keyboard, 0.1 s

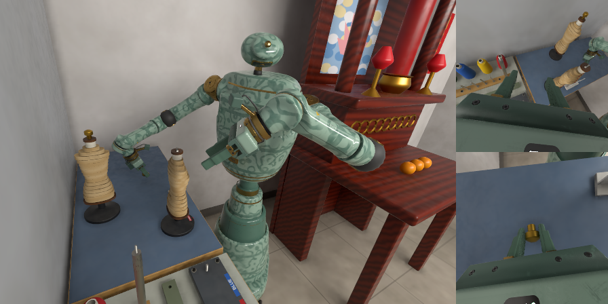R -379 639 1049, 36 89 29, 63 0 -78, 27. L -24 249 503, -76 64 5, 7 -1 100, 58. Base. Camera 1485, 3 42 91, 100 -8 0

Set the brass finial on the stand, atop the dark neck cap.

R> r4 s1 k1 e3 j2 x3
